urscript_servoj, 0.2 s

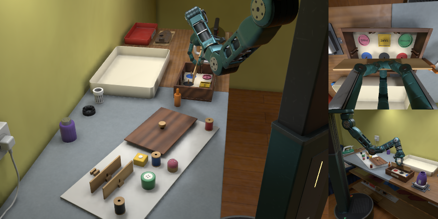R joints 10 34 85 -34 -97 -123, 573 -145 927, 8 3 -100, -23 97 1, 1, tips 0 -7 151, 6 3 151, -11 6 152. Torso joints 685. Base. Camera -584 822 1616, 70 -47 -53, -56 -83 -1
servoj([0.1811, 0.6017, 1.4913, -0.5917, -1.6849, -2.1501])
rq_move(253)
set_thumb([0.000, -0.007, 0.151])
set_index([0.006, 0.003, 0.151])
set_middle([-0.011, 0.006, 0.152])
set_torso([0.685])
set_base([0.000, 0.000, 0.0000])

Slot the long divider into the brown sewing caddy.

servoj([0.1810, 0.5918, 1.4822, -0.5882, -1.6690, -2.1375])
rq_move(251)
set_thumb([0.000, 0.006, 0.144])
set_index([-0.010, -0.006, 0.139])
set_middle([0.009, -0.005, 0.140])
set_base([0.000, 0.000, 0.0001])
